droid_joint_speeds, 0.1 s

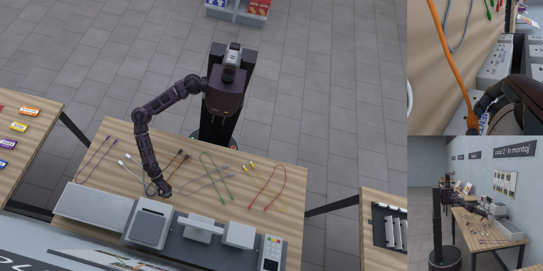R joints 60 52 -90 80 127 -13 -119, 585 -195 860, 72 -1 -69, 2 100 0, 3, tips 13 27 91, 17 47 93, 5 38 52, -8 36 46, -18 36 42. Torso joints 711. Base. Camera 805 -4 2210, -43 -4 -90, -22 97 6

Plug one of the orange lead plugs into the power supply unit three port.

[0.01, 0.01, -0.02, 0.02, -0.01, 0.01, 0.02, 1.00, 0.000, 0.000, 0.000, 0.000, 0.000, 0.000, 0.000, 0.000, 0.000, 0.000, 0.000, 0.000, 0.000, 0.000, 0.000, 0.000, 0.000, 0.000, 0.00]
